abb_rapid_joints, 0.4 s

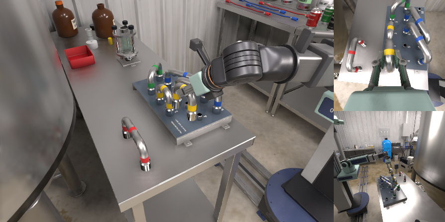R joints 13 100 51 48 -44 -84 -110, 606 -285 185, 8 -73 -68, -99 -11 0, 24. Torso joints 550. Base. Camera 909 164 556, -36 -68 -64, -87 48 -2
MoveAbsJ [12.6,100.3,50.8,48.2,-44.0,-83.6,-110.4], vmax, fine, tool0;
g_MoveTo 24.2;
Set_torso [550.0];
Set_base [0.0,0.0,0.0];

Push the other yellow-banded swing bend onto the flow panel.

MoveAbsJ [17.6,99.0,32.5,29.9,-44.7,-83.6,-109.0], vmax, fine, tool0;
g_MoveTo 0.3;
Set_base [0.0,0.2,0.0];
